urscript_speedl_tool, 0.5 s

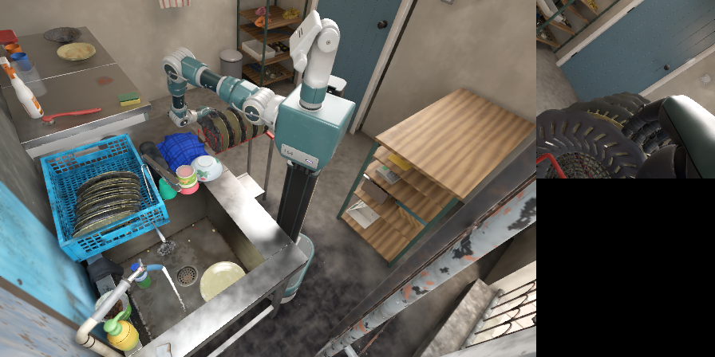R -224 941 1205, 43 86 27, 36 -44 82, 52, tips 15 13 125, 21 80 125, 4 80 126, -12 81 122, -27 82 109. Base. Camera 1251, 7 75 66, 100 -9 0

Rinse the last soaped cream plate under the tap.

speedl(in_tool([-0.015, 0.024, -0.118, 0.02, -0.01, 0.01]), a=5)
rq_move(116)
set_thumb([0.000, 0.000, 0.000])
set_index([0.000, 0.000, 0.000])
set_middle([0.000, 0.000, 0.000])
set_ring([0.000, 0.000, 0.000])
set_little([0.000, 0.000, 0.000])
set_base([0.000, 0.000, 0.000])
